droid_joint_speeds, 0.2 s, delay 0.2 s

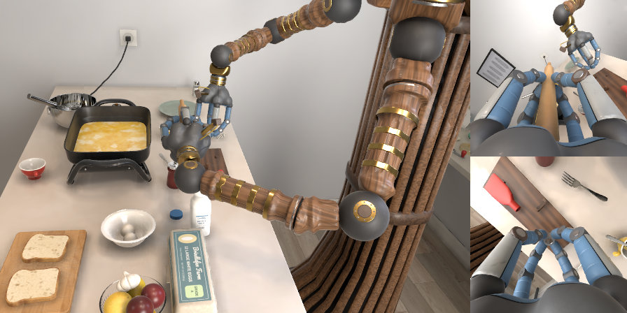R joints 79 67 -111 128 61 -73 143, 510 -252 125, 13 24 -96, 2 -97 -25, 17, tips 0 -18 179, 20 0 179, 0 19 179, -18 0 178. L joints 63 45 -93 96 140 -57 -1, 628 19 298, 0 -100 8, -100 0 0, 21, tips 0 21 178, 21 0 179, 0 -20 179, -20 0 178. Torso joints 545. Base. Camera 704 1191 844, -18 -85 -49, -98 16 8

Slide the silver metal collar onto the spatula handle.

[0.19, -0.41, 0.41, -0.59, 1.53, 0.18, -1.28, 0.99, 0.000, 0.000, 0.000, 0.000, 0.000, 0.000, 0.000, 0.000, 0.000, 0.000, 0.000, 0.000, -0.01, 0.00, 0.01, -0.02, 0.00, -0.01, 0.00, 0.97, 0.000, 0.000, 0.000, 0.000, 0.000, 0.000, 0.000, 0.000, 0.000, 0.000, 0.000, 0.000, 0.001, 0.000, 0.000, 0.00]
